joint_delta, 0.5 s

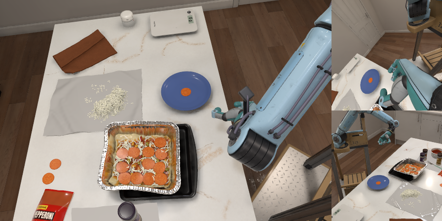R joints -57 34 22 95 -47 97 -128, 526 359 255, 83 -15 -54, -35 -89 -30, 33, tips 15 14 109, 15 80 110, 6 44 74, -10 41 66, -21 39 59. Torso joints 702. Camera 315 780 916, 42 -39 -82, -76 -64 -8

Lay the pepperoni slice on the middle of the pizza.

R604534488407648476507501t500500500i500500500m500500501r500500500l500500500
